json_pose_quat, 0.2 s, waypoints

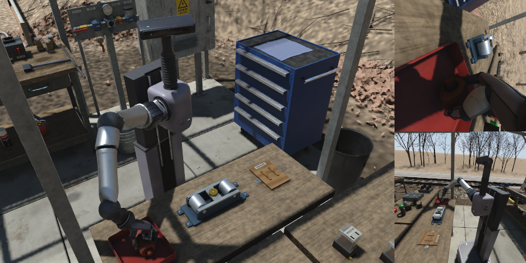R 423 -502 896, 32 -22 -92, 25 96 -14, 48, tips 12 9 105, 22 69 106, 6 70 105, -8 36 47. Base. Camera 1052 -826 1870, -58 56 -59, 72 69 -4
{"arm": {"position": [0.423, -0.502, 0.896], "rotation": [0.178, 0.112, 0.973, -0.094], "gripper": 0.048, "thumb": [0.012, 0.009, 0.105], "index": [0.022, 0.069, 0.106], "middle": [0.006, 0.070, 0.105], "ring": [-0.008, 0.036, 0.047]}, "base": [0.000, 0.000, 0.000]}

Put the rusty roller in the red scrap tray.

{"arm": {"position": [0.421, -0.501, 0.894], "rotation": [0.179, 0.112, 0.973, -0.095], "gripper": 0.034, "thumb": [0.015, 0.052, 0.090], "index": [0.019, 0.047, 0.101], "middle": [0.005, 0.047, 0.098]}}
